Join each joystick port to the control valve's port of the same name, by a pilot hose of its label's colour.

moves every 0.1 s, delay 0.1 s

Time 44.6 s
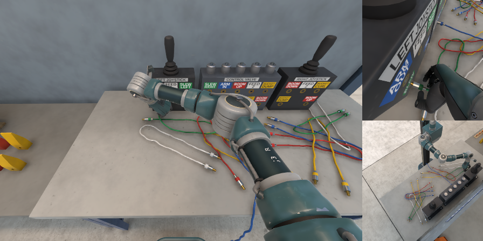C547 R471618378465584541593538501014t518526606i518568608m506543574r490540565l478539558e534565316 E500547

R497505497i500498500
R498503499t500501500
hold
hold
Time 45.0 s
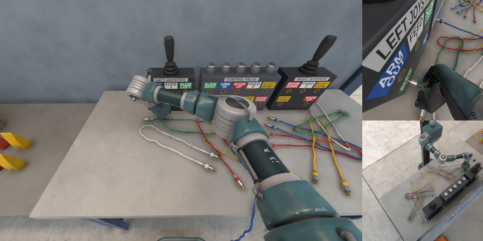C547 R471620377465585541593538501013t518527606i518567608m506543574r490540566l478539559e533567315 E500547

hold
Rt500504500i500496500
hold
Ri500496500
Rt500502500i501495500
Rt500502500
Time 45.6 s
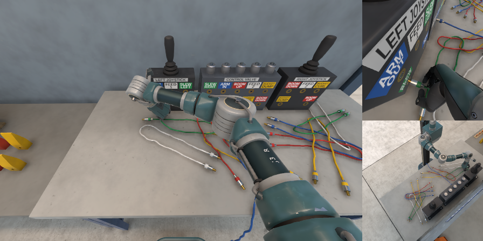C547 R471620377465585540593538501007t518531606i518563608m506543574r490540566l478539559e533567315 E500547

Rt500502500i501495500
Rt500503500i500495500
Rt500503500i499500500
Rt500503500
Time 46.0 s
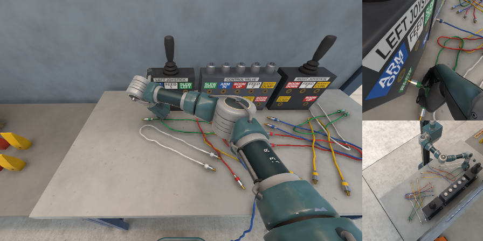C547 R471620377465585541593538501002t518534606i519558608m506543574r490540566l478539559e533567315 E500547

Rt500503500
hold
Rt500503500
Rt500504497i501493497m500500499l501500500
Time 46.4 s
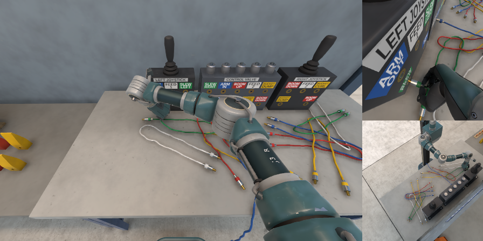C547 R471620377465585540593538501000t518537607i518560608m506543575r490540566l478539559e533567315 E500547

Rt502512491i503485491m500500497r500500497l501500498
Rt503520485i505479485
Rt503518488i504481487m500500497r500500497l501500497
R499499500t502514491i502485490m501500497r500500497l501501497
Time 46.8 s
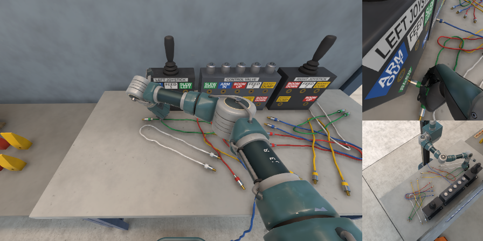C547 R471620377465585540593538501000t518539605i519557607m506543572r490540564l479539558e533567315 E500547

R499498501t502510494i502488493m501500497r500500497
R500498505t502509495i502488494m500500497r500500497l500500498
R500498511t502512493i502486492m500500497r500500497l500500498
R500497516t501514491i501484490m500500497l500500498
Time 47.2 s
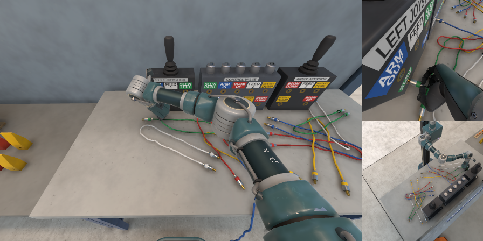C547 R470620377465585540593538501000t519539605i521557608m507543569r490540561l479540555e533567316 E500547

R500497518t503517489i503482488m500500497r500501497l500501498
R501499517t504519487i505480486m500500497l500501498
R502500515t504521485i505478484m500501498
R502500516m500501498r500501499l500501499
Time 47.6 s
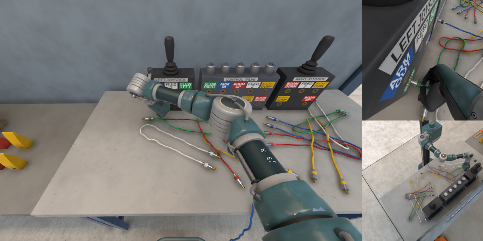C547 R470619381465585540593538501000t517539605i518557607m506543565r490541557l479541552e530566317 E500547

R502499516m500501499
R500498516m500501499r500501499
R498498516
R497498516
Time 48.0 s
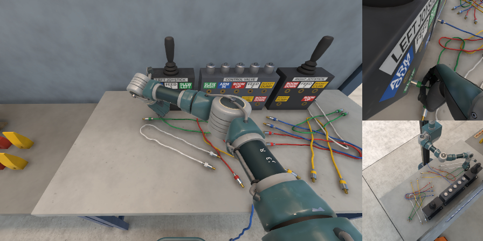C547 R470619382465585540593538501000t517540605i518558607m507545563r490541557l478542551e530566318 E500547

R496499516r499502499
R496500516
R498502516
R500503516
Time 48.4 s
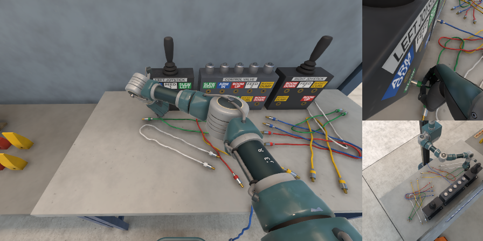C547 R469619382466585540593537500000t517541605i518559607m507545563r490543556l478542551e528566318 E500547

R501504516
R502503511
R502501505
R502500503
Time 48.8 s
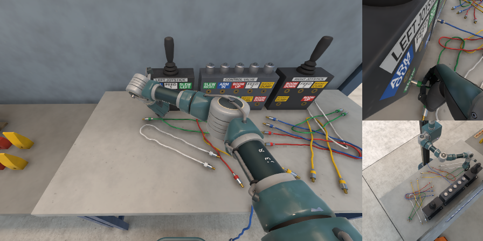C547 R470619382465585540593538500000t517540605i518558607m507545563r490543556l478542551e529566318 E500547

R501500503
hold
hold
R500499501t504520486i505478486
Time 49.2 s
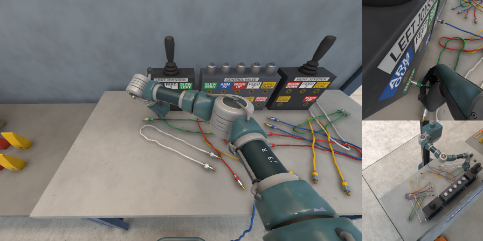C547 R470619380465585540593538501000t517540605i518558607m507545563r490543556l478542551e532566316 E500547

R499499498t503512492i503486491m500499503r500499502l500500501
R499499497t501499498i500498497m500499506r500498506l500499503
R499499496t500491502i499506500m500498509r501496508l501498507
R499497496500497499500t500490502i499507500m500500506r500498508l501498507
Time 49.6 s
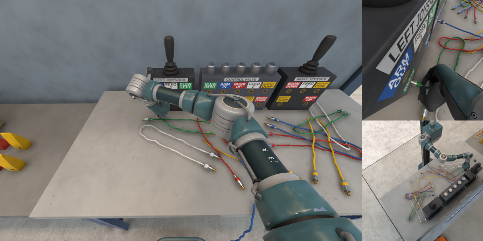C547 R470619379465585540593538501000t517539606i519557607m507544565r490542558l478541552e532566315 E500547

R500495495500493498500t500490503i499508501m500500503
R501493494501487497500t500497500i500503501m500500502r500500502
R503491493502480496500m500500502r500500501
R505488492503473494500i500499500m500500503
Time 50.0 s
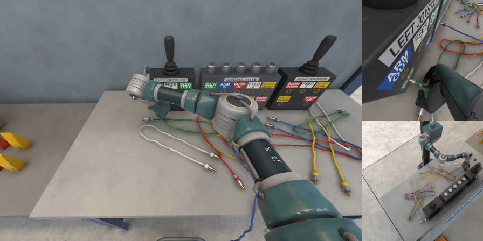C547 R470617377464585537593535510010t518529608i518565608m507543572r490540565l479539559e535565316 E500547

R506487491504468493500
R508487491505464493500
R510487491506462494500
R513487493507461495500
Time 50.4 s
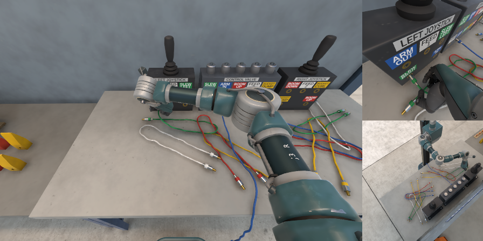C547 R473613373458587524582525552009t517530607i518564608m507543574r490540566l479539559e548560316 E500547

R514488494508461496500
R516489495509461497500
R519491496509462498500
R527492498509464499500
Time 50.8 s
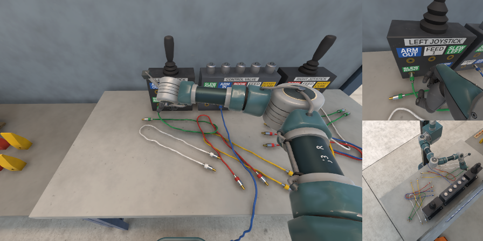C547 R478608371454588509542512590009t517530607i518564608m507543574r490540566l479539559e567556312 E500547

R535496500507468500500
R537510502505480501500
R531524504
R517528502
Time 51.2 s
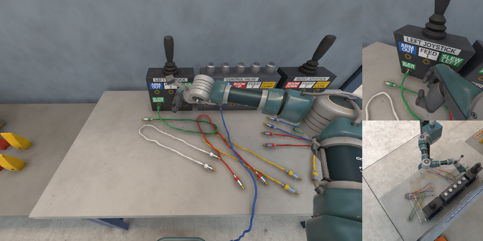C547 R492607371453588499500502600009t517530607i518564608m507543574r490540566l479539559e585556303 E500547

R504521501
R498511499
hold
hold
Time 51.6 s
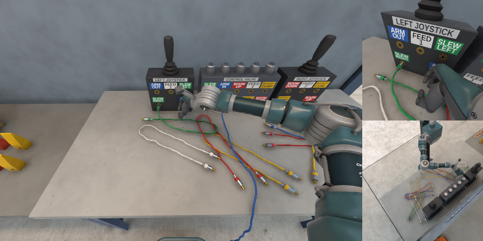C547 R496616371453588498499502600009t517530607i518564608m507543574r490540566l479539559e588561301 E500547

hold
R492503500
R484508500
R477516500
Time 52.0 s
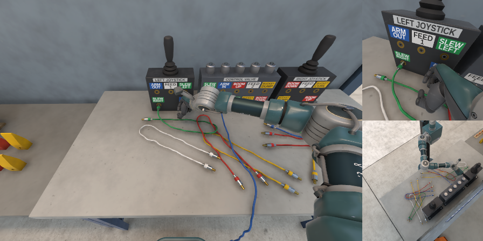C547 R494617372453588498499501600009t517530607i518564608m507543574r490540566l479539559e587561302 E500547

R477522500
R483523498
R490520498
R495514498
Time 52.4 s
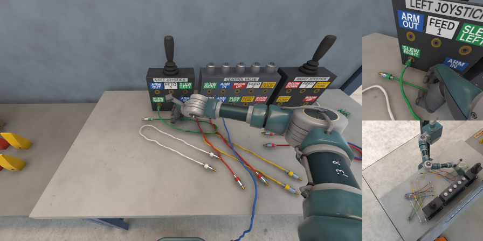C547 R487626371453588498499502600009t517530607i518564608m507543574r490540566l479539559e581567305 E500547

R497509499
R498504499
hold
Rt500502499i500498500
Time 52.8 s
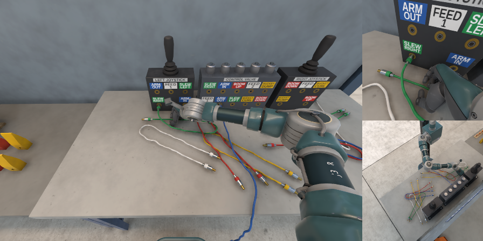C547 R486629372453588499499501600008t518530607i518564607m507543574r490540566l479539559e579569306 E500547

Rt501505498i501496499m500500497r500501498l500500498
Rt501507497i501493497r500500497
R499499498t501506498m500500497r500500497l501500497
R498497499t500504499i500496499m500500497r500500497
Rt500503499i500497500m500500497r500500497l501501498
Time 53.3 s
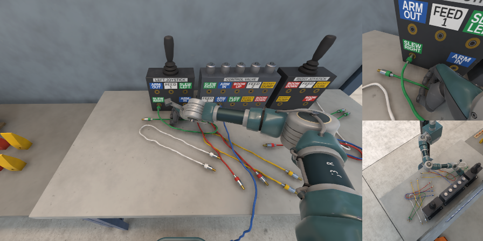C547 R486629371453588498499502600000t518536604i519558605m507543571r490540563l479539557e579569305 E500547

R499498499t499495502i499503503m500500499r500500499l501500500
Rt499500503i500498503m500500505r500500504l500499504
Rr500500505
R499500499i501496501
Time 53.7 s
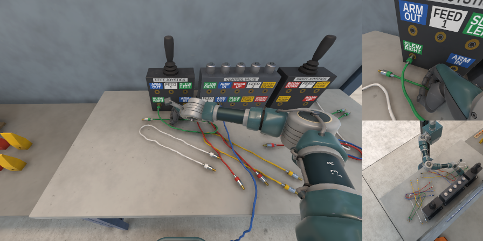C547 R486629371453588498499502600000t518535605i518558607m507543570r490540562l479539556e579569306 E500547

Rt500503500i500495500
Rt500504499i500495499
R499502499i500495499
R499505499t500501499i500499499
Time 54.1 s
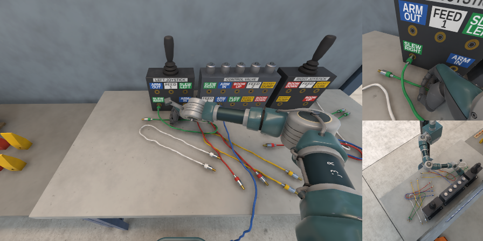C547 R486629372453588498499501600000t517538607i519553609m507543574r490540566l479539560e579569306 E500547

Rt501504498i501496498m499500499r500500499l500500499
R500504499t501507496i501494496m500500497r500500497l500500498
R505503498t501509496i501492496l501500497
R513503498m500500497r500500497
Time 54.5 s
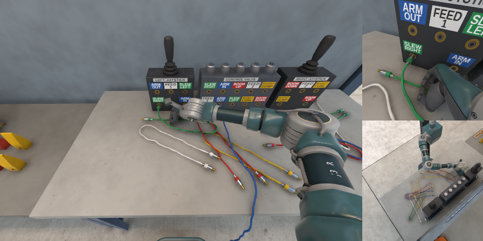C547 R486629372453588499499501600000t517538607i519553608m506543573r490540565l479539559e579569306 E500547

R518503498m500500497r500500497l501501497
R520503498m500500497r500500497
R519503497m500500497r500500497l500500498
R519503497m500500497r500500497l500500498
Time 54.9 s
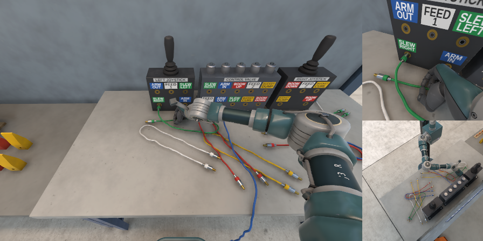C547 R491629372453588499499501600000t517538607i519553608m507544569r490540561l479539555e583569303 E500547

R513503498m500500497l500500498
Rm500500497r500501497l500501498
Rm500500497l500501498
hold
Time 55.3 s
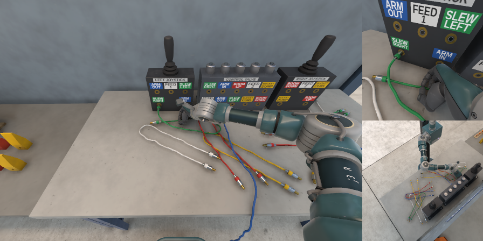C547 R496629371452588499499501600000t517538607i519553608m507544566r490540558l479540553e587568301 E500547

R502503499m500501498r499501499l500501499
R509503500
R518503501m500501499r500502499l500501499
R524503501
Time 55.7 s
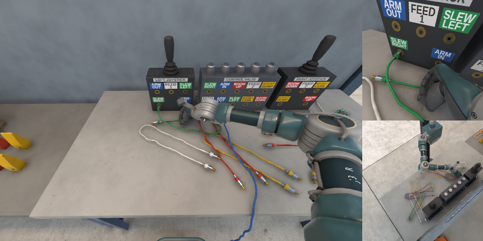C547 R498629371453588499499501600000t517538607i519553608m507545563r490541557l478541551e588568301 E500547

R527503501
R528503501
R528503502r499501500
R527503501
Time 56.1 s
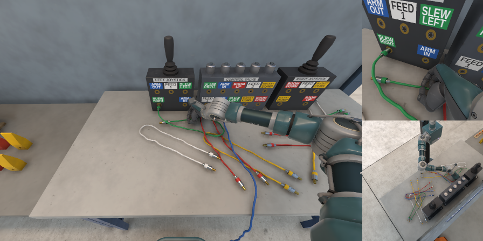C547 R509629372453588499499501600000t517538607i519553608m507545563r490543556l478542551e593566297 E500547

R525503501
R522503500
R518503499
R512503498
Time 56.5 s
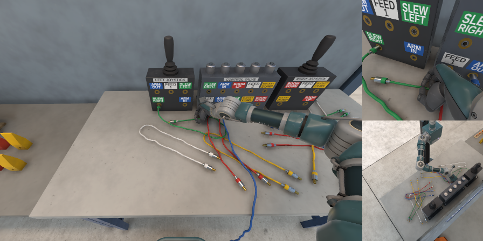C547 R518629373453588499499501600000t517538607i519553608m507545563r490543556l478542551e598565293 E500547

hold
hold
hold
R500501499t501507496i501494496m500500501l500500501
R501502499t500501498i500501498m500499504r500498503l500500503
